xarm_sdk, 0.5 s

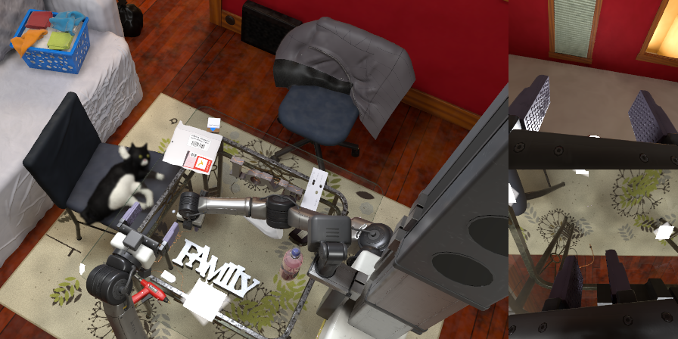R 664 -171 787, -1 0 -100, -98 -20 1, 30. L 555 98 1468, 0 -100 0, 100 0 0, 94. Base. Camera 191 420 2482, 19 -47 -86, -88 -46 6
right.set_servo_cartesian([663.5, -170.9, 786.6, 179.6, 0.1, -78.3])
right.set_gripper_position(275)
left.set_servo_cartesian([554.9, 97.9, 1468.2, 23.8, 89.9, -66.3])
left.set_gripper_position(850)
base.move(0.0, 0.0, 0.0)

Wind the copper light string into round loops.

right.set_servo_cartesian([663.6, -171.4, 775.3, 179.7, 0.1, -78.3])
left.set_servo_cartesian([554.9, 97.8, 1468.2, 43.9, 89.9, -46.1])
base.move(0.0, 0.1, 0.0)
